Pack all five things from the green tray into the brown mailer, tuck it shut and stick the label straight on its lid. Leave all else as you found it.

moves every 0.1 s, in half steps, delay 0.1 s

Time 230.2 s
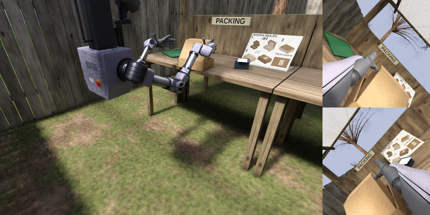C529 R586562614466508594594496534002t556604574i525596627m505647608r480642600l456621587e524609522 L527562667597508475475505403006t555396574i526398625m505353608r480357600l456378585e440611599

Ri500505499
hold
Ri500502500
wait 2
R509524511497502495500 L508524512503500505500
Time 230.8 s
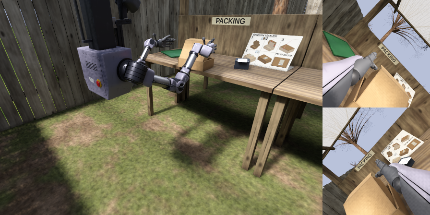C529 R586562614466508594594496534006t556604574i526602626m505647608r480642600l456621587e524609522 L527562667597508475475505403006t555396574i526398625m505353608r480357600l456378585e440611599

R519552521489502488500 L517554522511498512500
R526580528485502481500 L524580529517498518500
R528596532482502476500 L528598532520500523500
R528610532479500476500 L527608533521500524500
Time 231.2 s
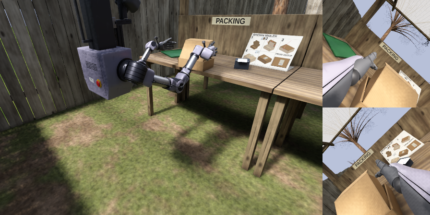C529 R590576618469519593593489534005t556604574i526602626m505647608r480642600l456621587e523609522 L531576672595520477475511404006t555396574i526398625m505353608r480357600l456378585e440611600

R525608527477500477500 L522608529521498524500
R522610519477500477500 L517610525521500524500
R516608516477500477500 L515608519521500524500
R498576518484500484500 L517576503514500517500
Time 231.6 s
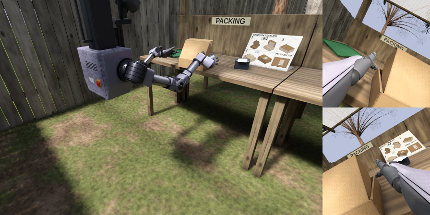C529 R595600623473540588590478537005t556604574i526602626m505647608r480642600l456621587e523608523 L536600678590540482471522407006t555396574i526398625m505353608r480357600l456377585e440611599

R482544524491500489500 L523544487508500512500
R478518524 L525518481
R477506523 L524506479
R479498512 L517500482
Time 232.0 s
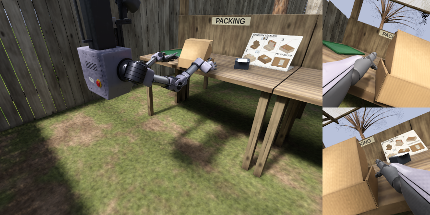C529 R592609628476547585589475539005t556604574i526602626m505647608r480642600l456621587e520608526 L540609675587547484470525408006t555396574i526398625m505353608r480357600l456377585e443611596

R478500503 L507500481
R474500491 L492500477i500501501
R472500480500500500500i500498500 L479498473i499506502
R483500475i500498500 L473498482i499506502
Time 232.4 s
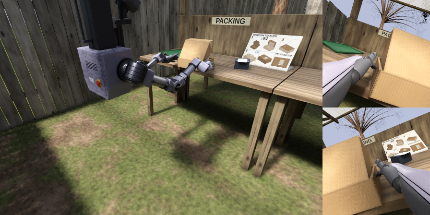C529 R588609627477547585589475538007t556604574i526605625m505647608r480642600l456621587e516614525 L540609671587547485470525408008t555396574i526394624m505353608r480357600l456377585e443616593

R499498477i499495501 L472500497i499509503
R517496474i499492502 L470498516i499508502
R527490472i500497501 L471490524i500501500
R528466474i500501500 L473466525i501494498
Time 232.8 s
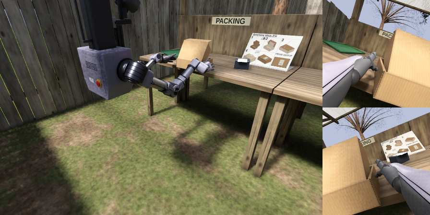C529 R589609622477547585589475538004t556604574i525599626m505647608r480642600l456621587e518616522 L534609672587547484470525408001t555396574i525407628m505353608r480357600l456377585e439619594

R524440479 L476440521i501494499
R524424482i500502500 L477422520i501494499
R521422484 L481422518i501494498
R518430483 L482430517
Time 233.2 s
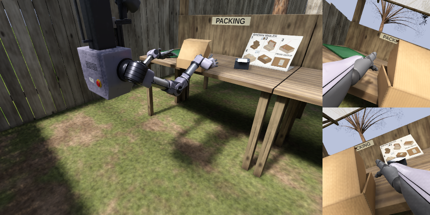C529 R594596617477547585589475538006t556604574i526602625m505647608r480642600l456621587e523610521 L529596677587547484470525408004t555396574i525401626m505353608r480357600l456377585e438613600

R514446488 L486446512i501495498
R507472493 L492472506
Li501494498
R499500498 L500500500
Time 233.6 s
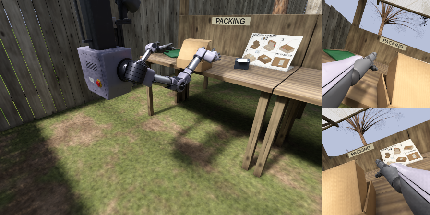C529 R596586615476547585589475538005t556604574i526602626m505647608r480642600l456621587e526607521 L526586679587547484470525408004t555396574i525401626m505353608r480357600l456377585e438610603

hold
Lt501500500
Lt514509504i501492497m500501500
Lt528539520i502485493m500501499
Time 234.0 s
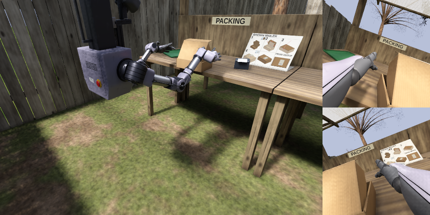C529 R596586615477547585589475538005t556604574i526602626m505647608r480642600l456621587e526607521 L526586679587547484470525408006t557397574i526398626m505353608r480357600l456377585e438609603

Lt518577537i503473484m500508499r500502500l500499498
Lt477605537i503475481m500508497r501508503l499498497
Lt436603513m500509497r501506500l499497496
Lt445564497i501496493
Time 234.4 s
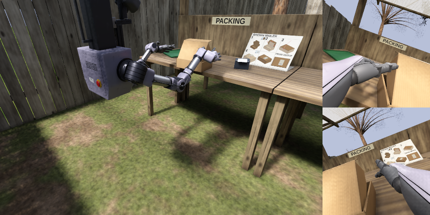C529 R596586615476547585589475538005t556604574i526602626m505647608r480642600l456621587e526607521 L526586679587547484470525408096t565490618i528372611m505362607r481363603l456377585e438609603

Lt471531488i500497496m500503499r500502499
Lt487510493r500502500
hold
R499500498 L497502502i500503502m500502502r500503502l500502503
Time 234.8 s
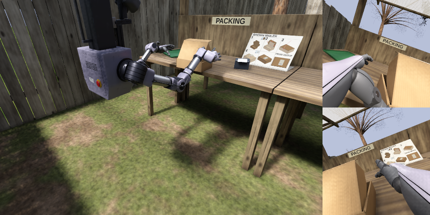C529 R596586615476547585589475538005t556604574i526602626m505647608r480642600l456621587e526607521 L526586679587547484470525408096t518537608i529368605m505367606r481367602l455375581e438609603

R486504486 L477506516503496505500t498497502i499506506m500506505r501506506l501505506
R467510469 L452510529504492509500t500493504i499509508m500509508r501509508l502507509
R449516452 L424514544504486514500t500492508i499510509m500510509r501510509l502508509
R437520441 L406518553507484517500t500493507i499506504m500505504r501505504l501503504
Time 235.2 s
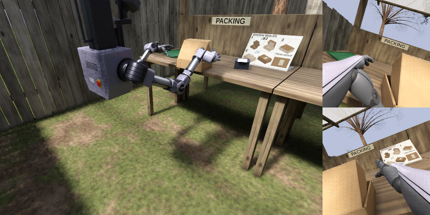C529 R591588610477547585589475538005t556604574i526602626m505647608r480642600l456621587e522616518 L520588684585551489472525407096t515533610i528375612m505374612r482374609l456381589e433611605

R432520435 L398518556509482521500t500495504i499504503m500505503r501505504l501504504
R431520433 L394514554507482522500i500502501m500501500r500503502
R432520435 L394510550507482522500t500492504i500505503m500503501
R434518438 L391506546507480522500t500499500i500501500m500501501
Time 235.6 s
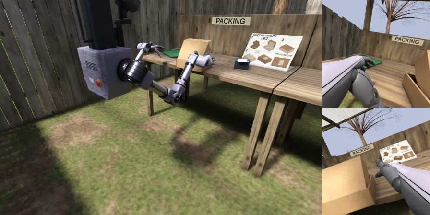C529 R577592597477547585589475538005t556604574i526602626m505647608r480642600l456621587e513631509 L497592696577563503481527406096t515527616i527381616m505379616r483380614l458386594e422613611

R449514452 L391504542507480522500t499498501i500502501m500501501
R466510467 L390500537507480522500t499491504i500505502m500503501
R484504484 L390494533508480523500t500502499i500499500m500500501
L387494530508480523500t500501500i500499500m500501501
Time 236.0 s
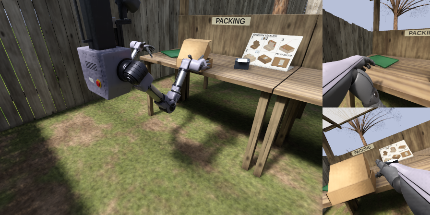C529 R567594588477547585589475538005t556604574i526602626m505647608r480642600l456621587e509637504 L473593706565574517490531405096t515519620i527386618m505382617r483381614l458386594e409614615

R500500500 L385488526508480523500t500506497i500496499m500499500
L385484522508478523500i500498499
L387480515507478522500
L390476511507478522500
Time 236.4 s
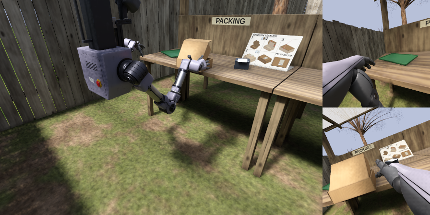C529 R567594587476547585589475538005t556604574i526602626m505647608r480642600l456621587e509637503 L448590712548582531500536407096t514525617i527382617m505381617r483381614l458386594e396614618

R500500500 L386470506508478523500
L390466501508478523500
L391462496509476525500
L391456491509476525500
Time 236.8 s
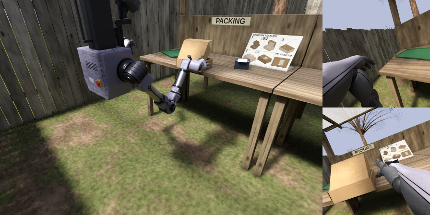C529 R567594587476547585589475538005t556604574i526602626m505647608r480642600l456621587e509637503 L423584714528586543509543410096t514525617i527381616m505381617r483381614l458386594e382611620

L393452485509476525500
L396446481509474525500
L404444475511474524500
L411442471511476524500
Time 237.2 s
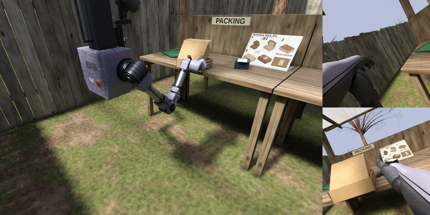C529 R567594587476547585589475538005t556604574i526602626m505647608r480642600l456621587e509637503 L399573711503585553516552416096t514525617i527381616m505381617r483381614l458386594e368605620

L429450473509480518500
L448464480506486513500
L473482489503492508500
hold
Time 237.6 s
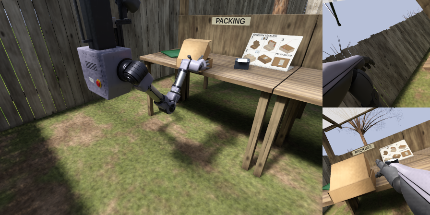C529 R567594587476547585589475538005t556604574i526602626m505647608r480642600l456621587e509637503 L384563706486580558520560422096t514525617i527381616m505381617r483381614l458386594e359601620

hold
hold
E502500
E517500
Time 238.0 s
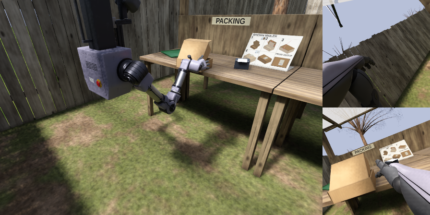C529 R567594587477547585589475538005t556604574i526602626m505647608r480642600l456621587e509637503 L384563706485580558520560422096t514525617i527381616m505381617r483381614l458386594e360601620

E545499
E579499
E611498
E632498
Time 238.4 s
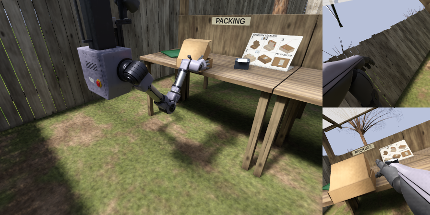C529 R567594587477547585589475538005t556604574i526602626m505647608r480642600l456621587e509637503 L384563706485580558520560422096t514525617i527381616m505381617r483381614l458386594e360601620

E640497
E632498
E612498
E580499
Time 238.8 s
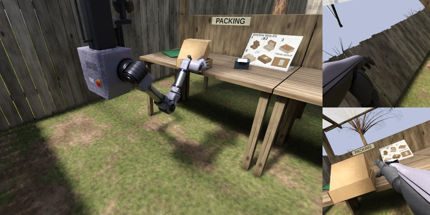C529 R567594587477547585589475538005t556604574i526602626m505647608r480642600l456621587e509637503 L384563706485580558520560422096t514525617i527381616m505381617r483381614l458386594e360601620

hold
hold
hold
hold
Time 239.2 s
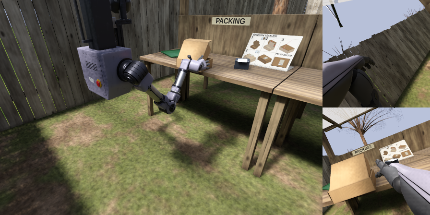C529 R567594587477547585589475538005t556604574i526602626m505647608r480642600l456621587e509637503 L384563706485580558520560422096t514525617i527381616m505381617r483381614l458386594e360601620

hold
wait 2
B500500498
B500500492
B500500483
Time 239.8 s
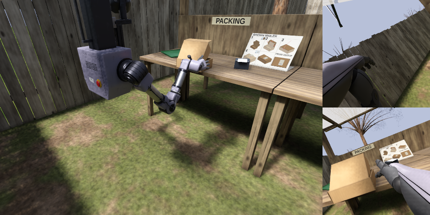C529 R567594587477547585589475538005t556604574i526602626m505647608r480642600l456621587e509637503 L385563707485580558520560422096t514525617i527381616m505381617r483381614l458386594e361601620

B499500472
B499500463
B499500453
B500500446
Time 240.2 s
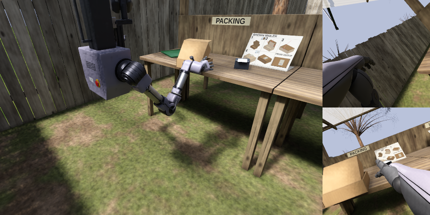C529 R574594573485547587592475530005t556604574i526602626m505647608r480642600l456621587e509637493 L404563709491580559513560421096t514525617i527381616m505381617r483381614l458386594e374601626

B499500439
B499501433
B499501427
B499500423
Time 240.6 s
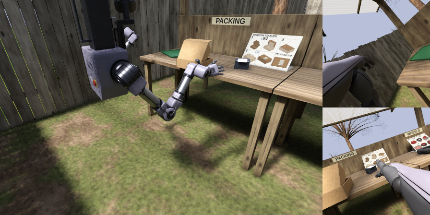C529 R585594543501547588596475512005t556604574i526602626m505647608r480642600l456621587e505637476 L443563708502580560498560420096t514525617i527381616m505381617r483381614l458386594e400601633

B499500420
B499500418
B499500418
B499500420
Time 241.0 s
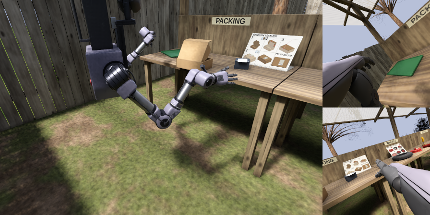C529 R591594502523547585596475488005t556604574i526602626m505647608r480642600l456621587e497637456 L493563697516580557478560423096t514525617i527381616m505381617r483381614l458386594e433601634

B499500423
B499500424
B499500430
B499500434
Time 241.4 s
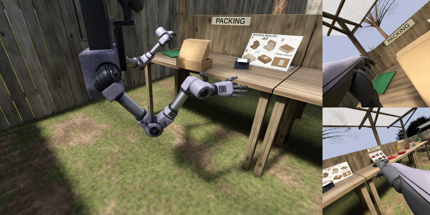C529 R587594463542547578591475467005t556604574i526602626m505647608r480642600l456621587e485637440 L536563675529580552461560430096t514525617i527381616m505381617r483381614l458386594e462601628

B499500441
B499500448
B499501456
B499501467
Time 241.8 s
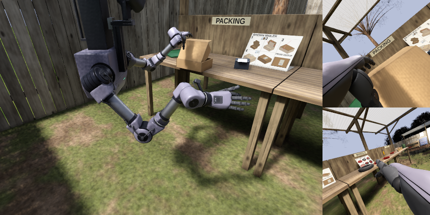C529 R578594435554547570584475452005t556604574i526602626m505647608r480642600l456621587e474637431 L564563653537580547450560437096t514525617i527381616m505381617r483381614l458386594e482601619

B500500476
B500500486
hold
hold
